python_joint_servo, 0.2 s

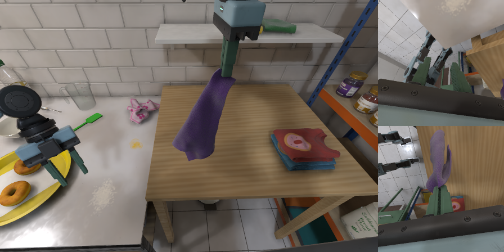R joints 136 26 -91 86 -65 103 -29, 474 -117 1233, 0 -1 -100, 100 3 0, 2. L joints 111 58 -100 101 118 -88 78, 403 278 990, -38 -28 -88, 60 -80 0, 41. Torso joints 470. Base. Head -6 45. Camera 151 -5 1393, 71 -7 -70, -10 -99 0
right.servo_j([2.380, 0.448, -1.583, 1.495, -1.140, 1.806, -0.507])
right.gripper.move(0.002)
left.servo_j([1.939, 1.018, -1.749, 1.771, 2.054, -1.535, 1.358])
left.gripper.move(0.041)
torso.move(0.470)
base.move(0.000, 0.000, 0.000)
head.move(-0.100, 0.779)

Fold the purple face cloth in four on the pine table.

right.servo_j([2.380, 0.449, -1.582, 1.495, -1.140, 1.806, -0.506])
right.gripper.move(0.001)
left.servo_j([1.939, 1.016, -1.749, 1.771, 2.054, -1.535, 1.359])
base.move(0.009, -0.024, -0.011)
